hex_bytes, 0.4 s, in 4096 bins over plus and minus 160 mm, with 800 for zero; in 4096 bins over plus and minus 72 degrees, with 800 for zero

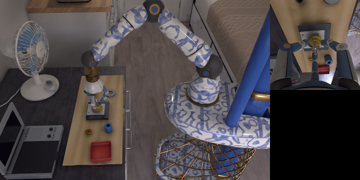R -194 830 797, -1 100 0, 84 1 -54, 40, tips 0 -29 146, 24 14 146, -24 14 146. Base. Camera 911, -1 69 73, 100 1 0

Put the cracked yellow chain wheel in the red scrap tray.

7FF7FE916800800800C338008008007FF7FE7FD8087FE804800800800
